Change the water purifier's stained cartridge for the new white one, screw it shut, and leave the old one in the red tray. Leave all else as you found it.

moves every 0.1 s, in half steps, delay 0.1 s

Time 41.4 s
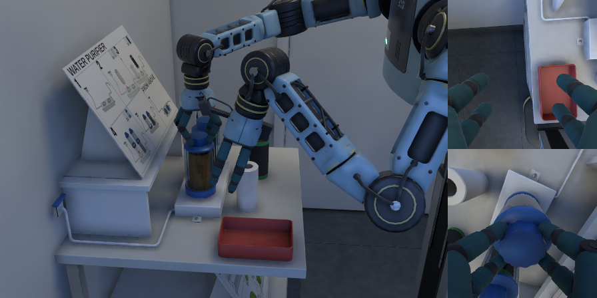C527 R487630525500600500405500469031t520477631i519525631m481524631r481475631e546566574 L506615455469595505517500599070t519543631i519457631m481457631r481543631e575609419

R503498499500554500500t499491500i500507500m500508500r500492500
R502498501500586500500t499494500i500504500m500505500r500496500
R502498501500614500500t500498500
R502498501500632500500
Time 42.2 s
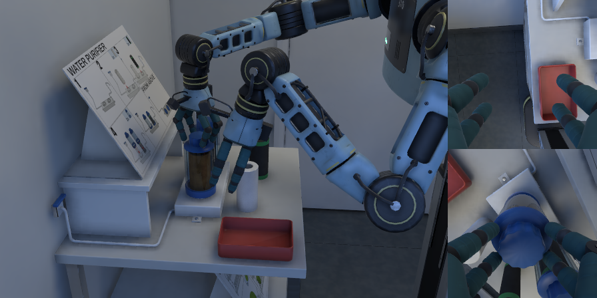C527 R487630525500600500428500570047t519469631i519531631m481531631r481469631e546568573 L506615455469595505516500599070t519543631i519457631m481457631r481543631e575609419

R504498501502644501500
R504500501502644501500
R502498501502642501500
R502498501500642500500
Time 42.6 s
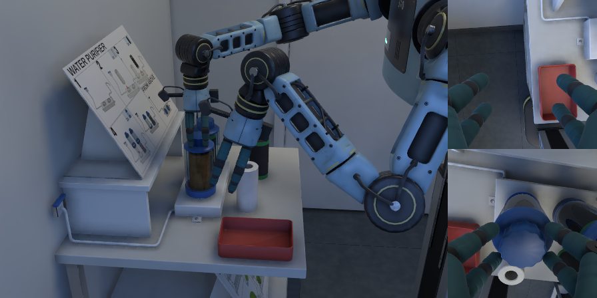C527 R487630525500600500505500600047t519469631i519531631m481531631r481469631e547570572 L506615455469595505517500599070t519543631i519457631m481457631r481543631e575609419

R502500501500644500500
R503500499500644500500e505520489
R503498499502644501500
R504500501502644501500
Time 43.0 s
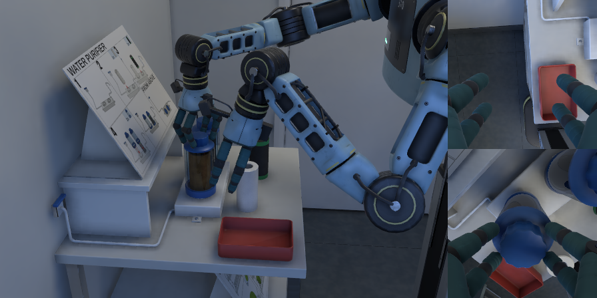C527 R487630525501600500571500570047t519469631i519531631m481531631r481469631e548573571 L506615455469595505517500599070t519543631i519457631m481457631r481543631e575609419

R503498499502644501500
R503500502500644500500
R502498501500644500500
R502500501500642500500
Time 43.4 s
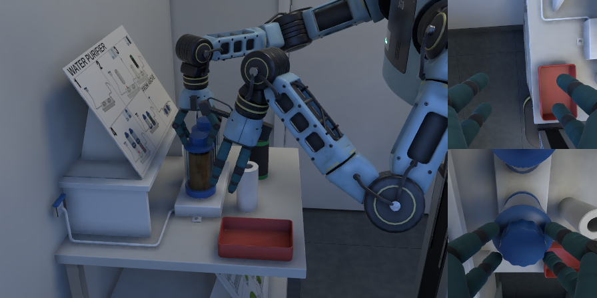C527 R487630525500600500598500482047t519469631i519531631m481531631r481469631e549576570 L506615455469595505517500599070t519543631i519457631m481457631r481543631e574609419

R503500499500642500500
R503498499500618500500
R504498501500574500500
hold
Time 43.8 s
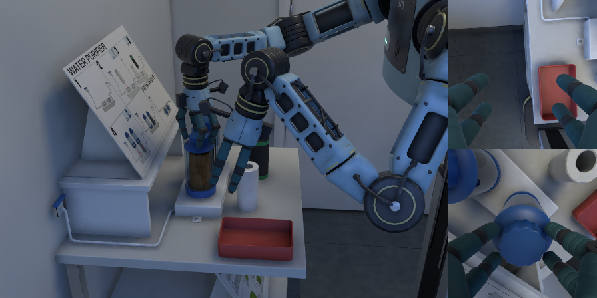C527 R487630525500600500554500416047t519469631i519531631m481531631r481469631e549578569 L506615455469595505516500599070t519543631i519457631m481457631r481543631e574609419

hold
hold
hold
R502500501500498500500t500505500i500494500m500494500r500506500
Rt500512500i500488500m500488500r500512500
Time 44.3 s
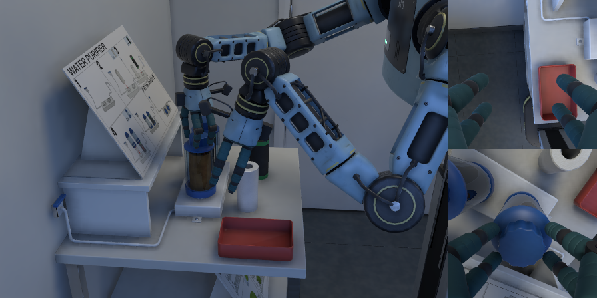C527 R487630525500600500541500409047t519469631i519531631m481531631r481469631e550579569 L506615455469595505517500599070t519543631i519457631m481457631r481543631e574609419

R502498501500496500500i500488500m500488500r500512500
Rt500502500i500495499m500496499r500504499
R502498501502496501500t500507497i500486495m500489496r500512496
R503498499502488501500t499513495i500476491m500479492r500521492
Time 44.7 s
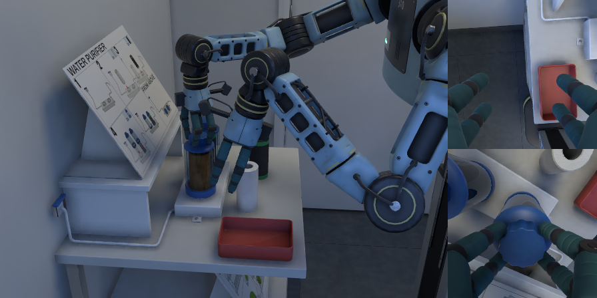C527 R487630525501600500543500410033t519476631i519525632m481523631r481476632e549578569 L506615455469595505517500599070t519543631i519457631m481457631r481543631e574609419

R503498499500454500500t499515495i500475490m500478491r500523491e499498497
R502496501500414500500
R503496502500382500500m500480492
R503496502500368500500t500516494i500474488m500477490r500525489
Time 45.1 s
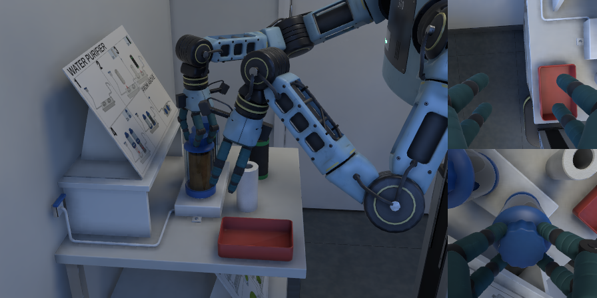C527 R487630525501600500556500417030t519477630i519523631m481521630r481478630e549578569 L506615455469595505517500599070t519543631i519457631m481457631r481543631e574609419

R503496502500362500500t500518493i500470486m500473488r500528487
R503496502500360500500t500520492i500468484m500470486r500531485
R503496502500358500500
R502496504500358500500m500471486
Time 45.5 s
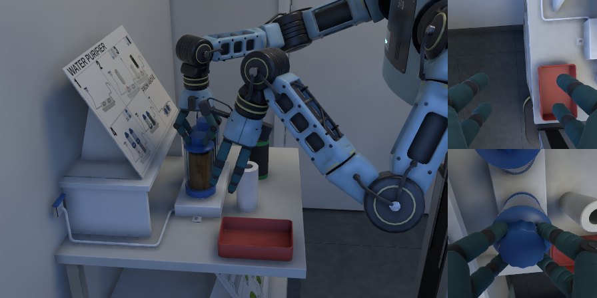C527 R487630525500600501600500490028t520478630i519523631m481521630r481478630e548575571 L506615454469595505516500599070t519543631i519457631m481457631r481543631e575609419

R502496504500358500500i500468484
R502496504500360500500
R502496504500360500500e496490502
R501496503500360500500
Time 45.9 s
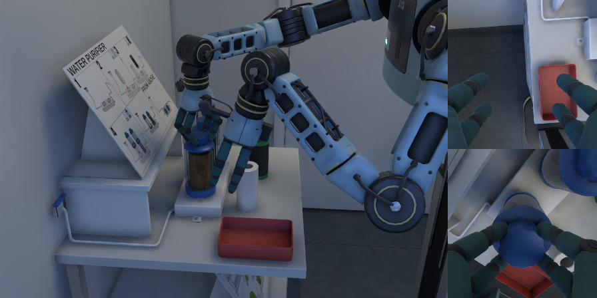C527 R487630525500600501574499568028t520478630i519522631m481521630r481478630e548572572 L506615454469595505516500599070t519543631i519457631m481457631r481543631e575609419

R501496503500358500500
R501496503500358500500
R501496503500358500500
R499496502500360500500
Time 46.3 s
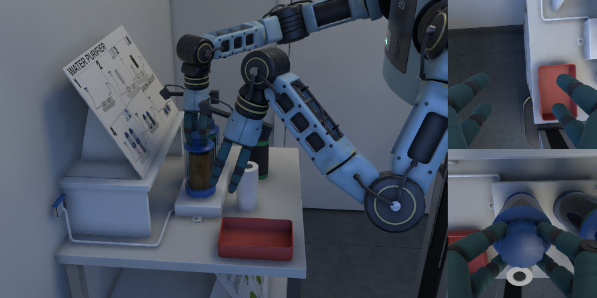C527 R487630525500600501499499600028t520478630i519522631m481521630r481478630e547570573 L506615455469595505517500599070t519543631i519457631m481457631r481543631e574609419

R499496502500360500500
R499494502500360500500
R499494502500358500500
R499492502500358500500
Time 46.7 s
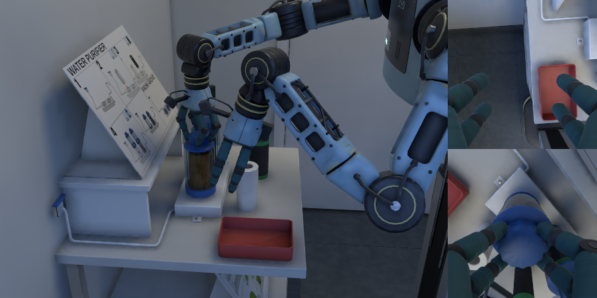C527 R487630525500600501433499574028t520478630i519522631m481521630r481478630e546568573 L506615455469595505517500599070t519543631i519457631m481457631r481543631e574609419

R500490500500358500500
R500488500500366500500
R500488500500406500500
R503494499500450500500
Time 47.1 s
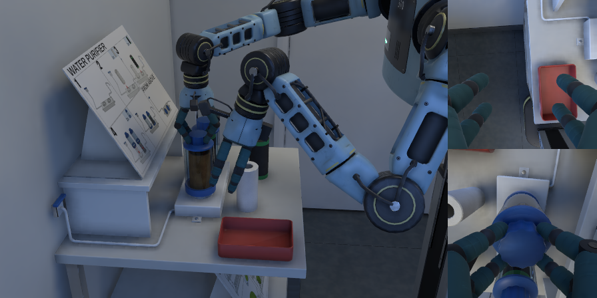C527 R487629525499600500401499490028t520478630i519522631m481520630r481478630e546565574 L506615455469595505517500599070t519543631i519457631m481457631r481543631e574609419

hold
Rt498516494i501471487m501475488r501527488
Rt498512496i501477491m501481492r501521492
Ri501477491m501481492r501521492
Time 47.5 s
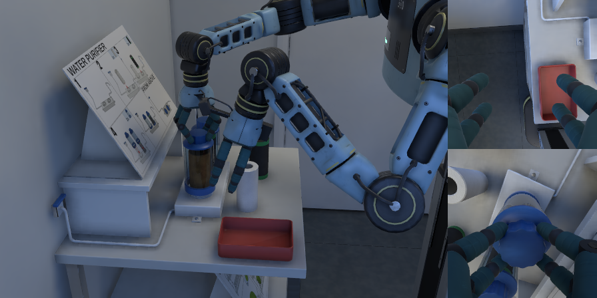C527 R487628525499600500405499468028t520478630i519522631m481521630r481478630e546565574 L506615455469595505517500599070t519543631i519457631m481457631r481543631e575609419

R503488502i501477491m501480492r501521492
R504472501i501477491m501480492r501521492
R503448499
R502424501t499514496i501476490m501478491r501523491
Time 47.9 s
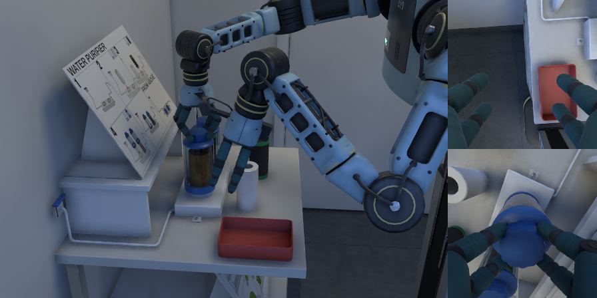C527 R487627525499600500405499468029t519477630i519522631m481521630r481478630e546564574 L506615455469595505517500599070t519543631i519457631m481457631r481543631e574609419

R502406501t499516495i501472488m501475490r501526489e493470500
R503392502t499519493i501469485m501472487r501529486e493464500
R503386502t500520492i501468484m501471486r501530485e492458497
R503384499i501468484m501471486r501530485e493448495
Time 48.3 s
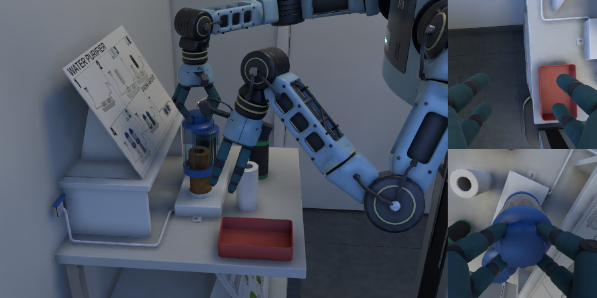C527 R487615525499600500405499468029t519477630i519522631m481521630r481478630e545559576 L506615455469595505517500599070t519543631i519457631m481457631r481543631e575609419

R507386505t499519493i501468484m501471486r501530486e493450495 L499502516500504500500
R513390513 L492506543502510501500
R528410536 L484512576502516501500
R547440566e526468568 L480516605502522501500e480500530
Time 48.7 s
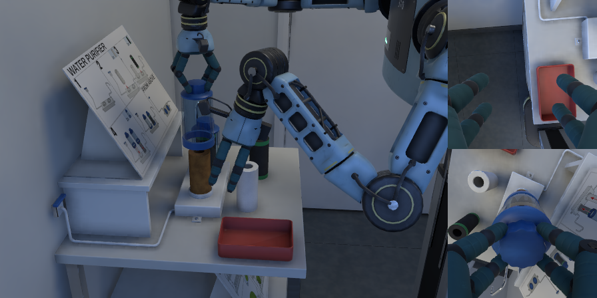C527 R487595525499600500405499468028t519478629i519522631m481521630r481479630e544551576 L506616456470595505518500598070t519543631i519457631m481457631r481543631e574609420

R563470589e541480596 L477520620501524503500e458492554
R573488603e554492605 L475520628502526504500e458492561
R576498605e564504602 L474520630502526504500e459490567
R576498602 L474520627502526504500
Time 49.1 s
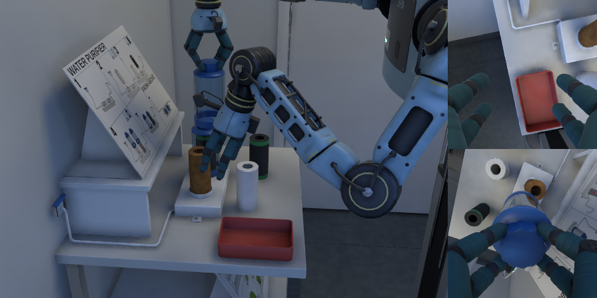C527 R496586538498600500405498468028t519478629i519522631m481521630r481479630e550547591 L501619476470595510531500595070t519543631i519457631m481457631r481543631e567608428

R571500592 L474522627504528505500
R557500575 L474522627504528505500
R542500553 L473522625504528505500
L473520625505526506500
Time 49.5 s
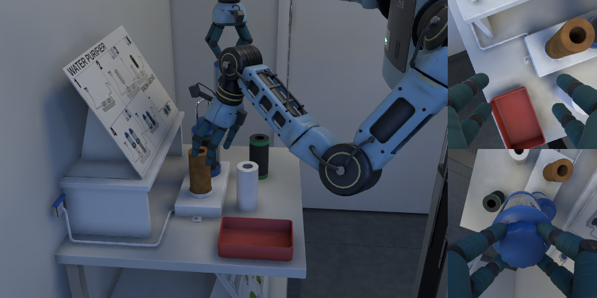C527 R507585554498600500405498468028t519478629i519522631m481521630r481479630e562548606 L496623498471594515546500589070t519543631i519457631m481457631r481543631e561605441

R510500510 L476518614505524506500
L480516593504520505500
L488510564504514505500
L494504534
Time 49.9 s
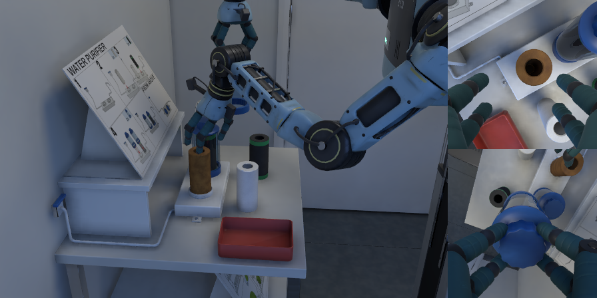C527 R510586558499600500405499468028t519478629i519522631m481521630r481479630e565548608 L492627516471594520557500582070t519543631i519457631m481457631r481543631e556599453

hold
L502498501502502501500
hold
hold
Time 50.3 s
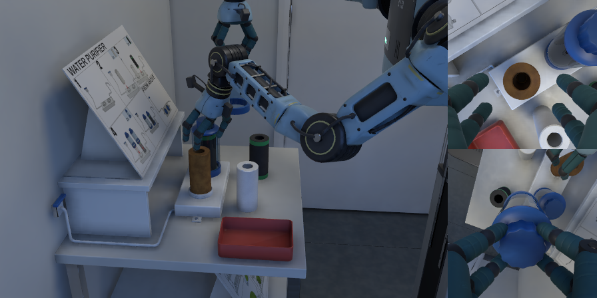C527 R510586558499600500405499468028t519478629i519522631m481521630r481479630e565548608 L490628523471593522561500579070t519543631i519457631m481457631r481543631e556598455

hold
hold
R503496495 L502498497
hold
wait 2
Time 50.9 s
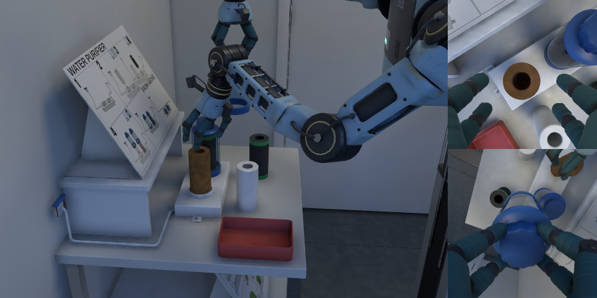C527 R510586558499600500405499468028t519478629i519522631m481521630r481479630e565548608 L490628523471593523561500579070t519543631i519457631m481457631r481543631e556598455

R502498497 L502498497
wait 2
L498524499t500497500i500504500m500504500r500496500
L493550503t500491500i500513500m500513500r500487500
L491572506t500496500i500506500m500506500r500494500e503504502
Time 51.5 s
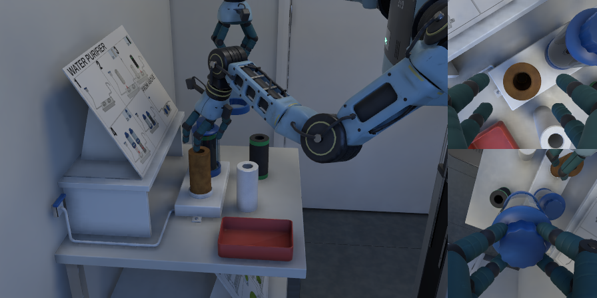C527 R510586558499600500405499468028t519478629i519522631m481521630r481479630e565548608 L490628523471593523561500579069t519543631i519458631m481458631r481542631e556598455

L491578506t500490500i500515499m500515499r500485499e502502504
L492570504t500502500i500496500m500496500r500504500
L493554503
L497534501
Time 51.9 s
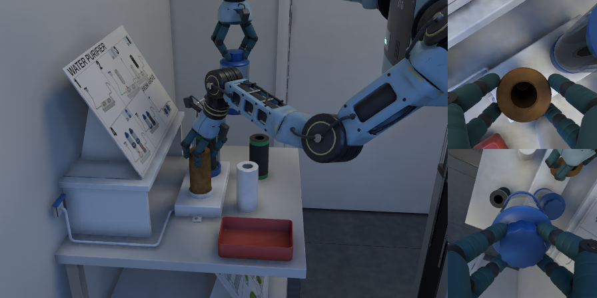C527 R510586558499600500405499468028t519478629i519522631m481521630r481479630e565548608 L488642524471593522561500579052t519536631i519467631m481467631r481533631e557599456

hold
hold
hold
hold
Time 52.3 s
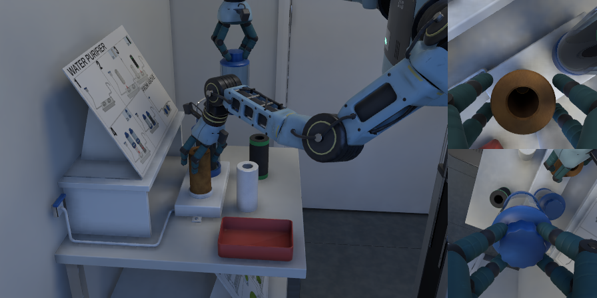C527 R510586558499600500405499468028t519478629i519522631m481521630r481479630e565548608 L487646524471593523561500579061t519539631i519462631m481462631r481538631e557599457

Lt500494500i500506500m500506500r500494500
Lt500488500i500512500m500512500r500488500
Lt500488500i500512500m500512500r500488500
Lt500495500i500504500m500504500r500496500
Lt500497499i500506499m500506499r500494499
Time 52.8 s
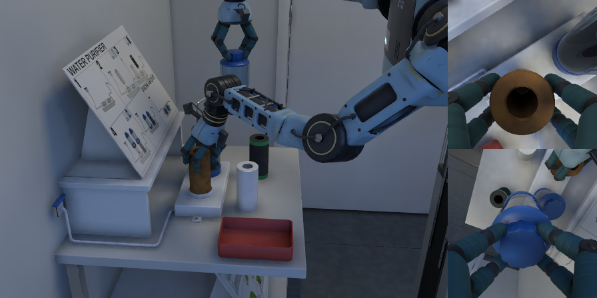C527 R510586558499600500405499468028t519478629i519522631m481521630r481479630e565548608 L487646524471593523561500579043t519529631i519470631m481470631r481530631e557599457

Lt500492498i500513497m500514497r500487497
L502494497t500488497i500519495m500519495r500482495
L502468497
L505440493i500516496
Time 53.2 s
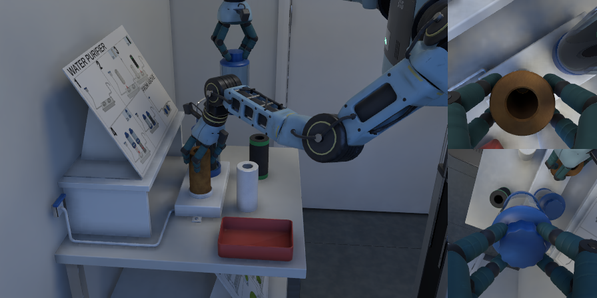C527 R510586558499600500405499468028t519478629i519522631m481521630r481479630e565548608 L487645524471593523561500579040t519528631i519472631m481471631r481528631e557599457

L519424476502498501500
L536426454500496500500
L558444428500492500500
L572464409500490500500
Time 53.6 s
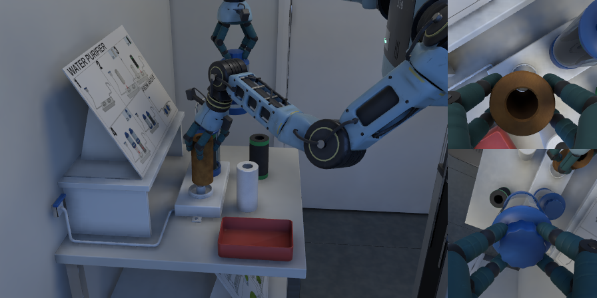C527 R510586558500600500405499468028t519478629i519522631m481521630r481479630e565548608 L490635521470593523560500580040t519528630i519472631m481472631r481528631e557600453

L580484397498488499500e552544417
L584494395498488499500e557538413
L584500395498488499500
L584502395498488499500
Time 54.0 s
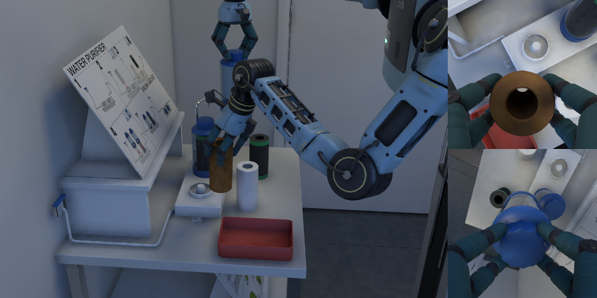C527 R510586558499600500405499468028t519478629i519522631m481521630r481479630e565548608 L504630503468592521554500584040t519528630i519472631m481472631r481528631e566608440

L583506397498486499500
L578512400498486499500
Rt499518494i501467484m501471486r501530486 L567526415
L552538434499494497500
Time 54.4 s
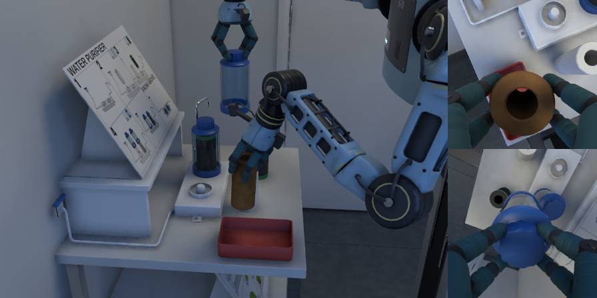C527 R510586558500600500405499468028t519478629i519522631m481521630r481479630e565548608 L516631488466592519549500587040t519528630i519472631m481472631r481528631e580612425

L534552458
L519556479
L507542493
L504520498498500499500
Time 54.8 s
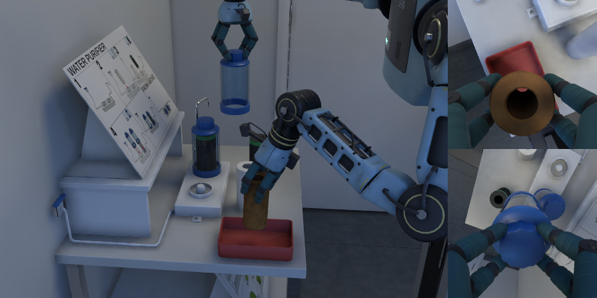C527 R510586558499600500405500468028t519478630i519522631m481521630r481479630e565548608 L522640479467593518546499589040t519528630i519472631m481472631r481528631e590612416

hold
hold
Ri501467483m501471485r501530485
hold
L503512499e498498496
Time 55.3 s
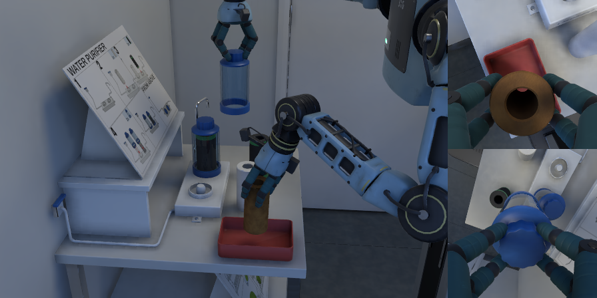C527 R510586558499600500405499468028t519478630i519522630m481521630r481479630e565548608 L522642479467593517546500589040t519528630i519472631m481472631r481528631e591612416

L502534501e503498495
L502550501e508500496
L501550498e509500497
L503542499
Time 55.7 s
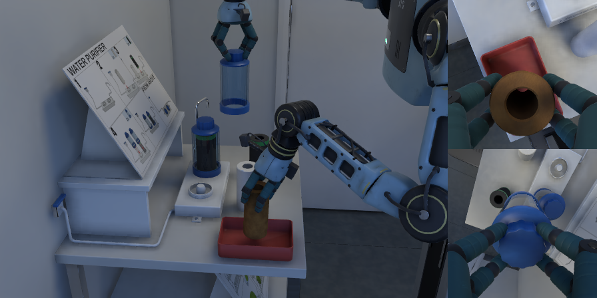C527 R510586558499600500405499468028t519478630i519522630m481520630r481478630e565548608 L522647480467593517546500589040t519528630i519472631m481472631r481528631e591612415

Ri501468484m501471486r501530486 L504532498
L503520499
L501510498
hold
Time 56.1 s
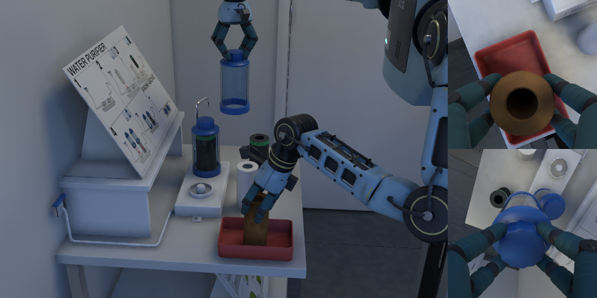C527 R510586558499600500405499468028t519478630i519522630m481520630r481478630e565548608 L522653480468593517546500589040t519528630i519472631m481472631r481528631e593612415

hold
Lt500492498i500512497m500513497r500488497
L503500499500502500500t500497499i500504499m500504499r500496499
Lt500501500i500499500m500499500r500501500
L501496498t500503500i500497500m500497500r500503500
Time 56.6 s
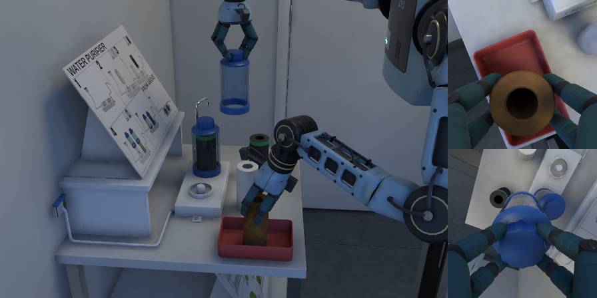C527 R510586558499600500405499468028t519478630i519522630m481520630r481478630e565548608 L522653480467593518547500588041t519528630i519471631m481471631r481529631e593612415

L501474498t500505500i500495500m500495500r500505500
L503446499t500515500i500485500m500485500r500515500
L503418507t500513500i500487500m500487500r500513500
Ri501468483m501471486r501530485 L502408518500502500500t500508500i500491500m500491500r500509500
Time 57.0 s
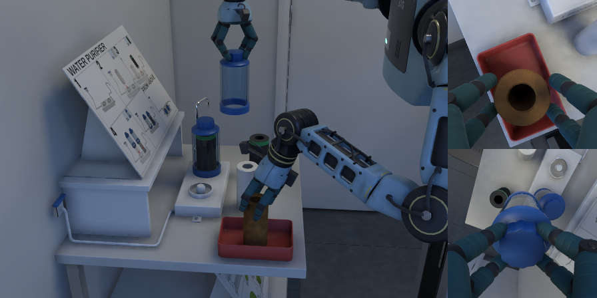C527 R510586558499600500405500468028t519478630i519522630m481520630r481478630e565548608 L522650480468593518547500588053t519535630i519466631m481466631r481534631e592612415

L499424548498510499500m500497500
L495448581497520498500e436504563
L494476608497526498500e433502578
L497492619497528498500e438498584
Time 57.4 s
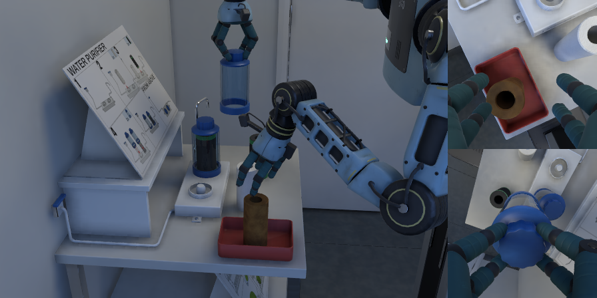C527 R510586558499600500405499468028t519478630i519522630m481520630r481478630e565548608 L522636489469593519553500585070t519543630i519457631m481457631r481543631e585613421

L497500621499528497500e446494587
L497502619499526497500e453488584
L499502601501522498500
L499502579500518500500
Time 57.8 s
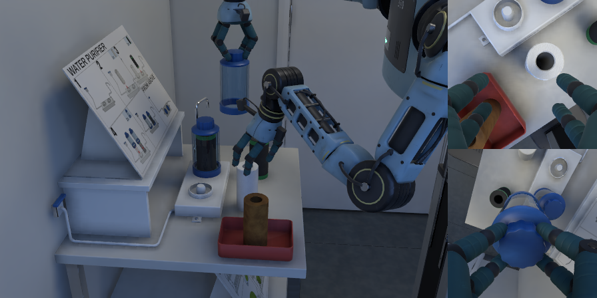C527 R510586558499600500405499468028t519478630i519522630m481520630r481478630e565548608 L521637510474594521566501575070t519543630i519457631m481457631r481543631e575612436

L502500547502512501500
hold
L502500504
L501500498
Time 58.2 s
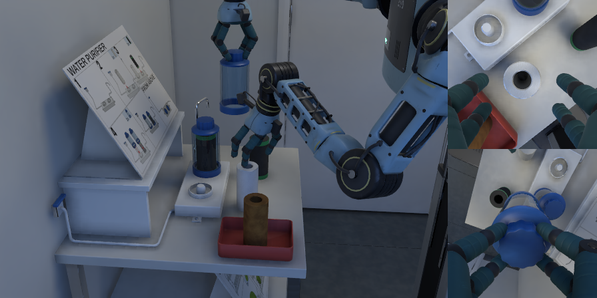C527 R510586558499600500405499468028t519478630i519522630m481520630r481478630e565548608 L521637518476594523571501571070t519543630i519457631m481457631r481543631e572610443

hold
hold
L499524502t499497500i500503500m500503500r500497500
L495550504501500498500t499493500i500510500m500510500r500490500
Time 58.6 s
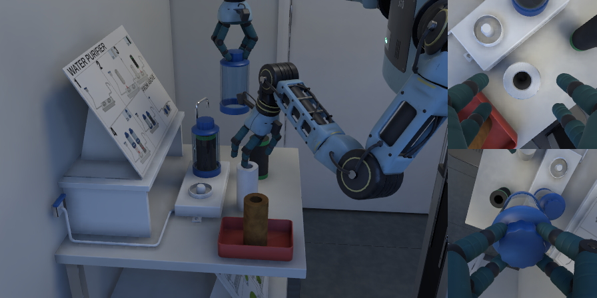C527 R510586558499600500405499468028t519478630i519522630m481520630r481478630e565548608 L520637518476594523571501571069t519543630i519457631m481457631r481543631e572610443

L494570505t500497500i500504500m500503500r500496500
L491576506t500493500i500511499m500510499r500489499
Ri501468483m501471486r501530485 L494568505t500501500i500498500m500498500r500502500
Ri501468483m501471486r501530485 L495554504m500498500
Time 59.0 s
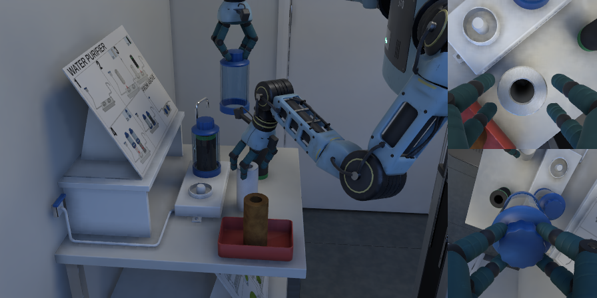C527 R510586558499600500405499468028t519478630i519522630m481520630r481478630e565548608 L519647519477594523571500571058t519538630i519464631m481463631r481536631e573611444

Ri501468483m501471486r501530485 L499532502t500503501
Ri501468483m501471486r501530485 L500514500
Ri501468483m501471486r501530485
Ri501468483m501471486r501530485
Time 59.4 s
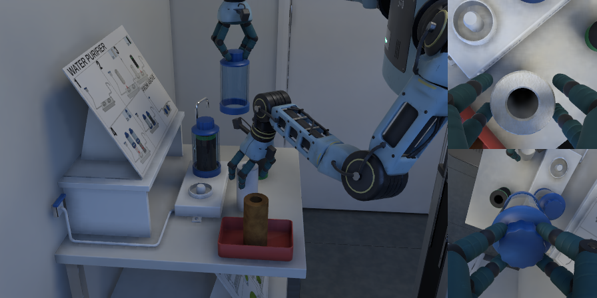C527 R510586558499600500405499468028t519478630i519522630m481520630r481478630e565548608 L518654520477594524571500571062t518539631i519461631m481461631r481538631e574611444

Ri501468483m501471486r501531485
Ri501468483m501471486r501531485
Ri501468483m501471486r501530485 Lt500489499i500512500m500512500r500488500
Ri501468483m501471486r501530485
Ri501468483m501471486r501531485 Lt500488500i500512500m500512500r500488500
Ri501468483m501471486r501531485 Lt500498500i500503500m500503500r500497500
Ri501468483m501471486r501531485 Lt500495499i500509498m500509498r500491498
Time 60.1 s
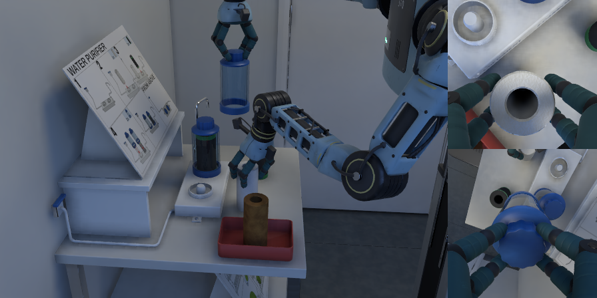C527 R510586558499600500405499468028t519478630i519522630m481520630r481478630e565548608 L518654520476594524571500571042t519529631i519471631m481471631r481529631e574611444

Ri501468483m501471486r501530485 Lt500490497i500516496m500516496r500484496
Ri501468483m501471486r501531485 L501482498t500488497i500518495m500518495r500482495
Ri501468483m501471486r501531485 L501454498e486494500
Ri501468483m501471486r501531485 L500424500e478490504
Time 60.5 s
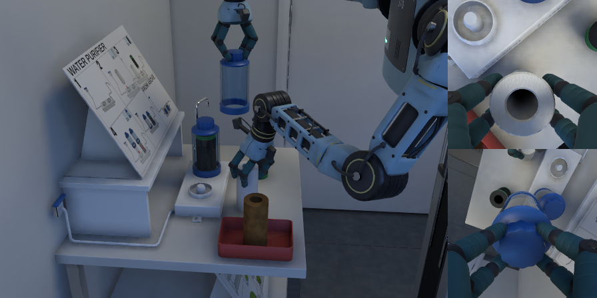C527 R510586558499600500405499468028t519478630i519522630m481520630r481478630e565548608 L518654520476594524571500571039t519527630i519472631m481472631r481528631e574611444

Ri501468483m501471486r501531485 L496402499e470486511
Ri501468483m501471486r501531485 L477398501500498500500e460480523
Ri501468483m501471486r501531485 L446408504500494500500
Ri501468483m501471486r501531485 L414432509498488499500
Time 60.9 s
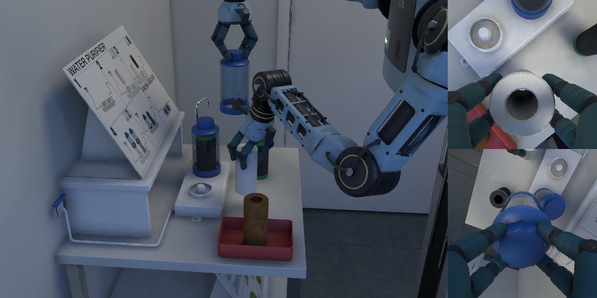C527 R510586558499600500405499468028t519478630i519522630m481520630r481478630e565548608 L517639520476594524570500571038t519527630i519473631m481472631r481527631e570609445

Ri501468483m501471486r501531485 L391460515498484499500
Ri501468483m501471486r501531485 L383484515500484500500
Ri501468483m501471486r501531485 L389504514502484501500
Ri501468483m501471486r501531485 L414522509502488501500
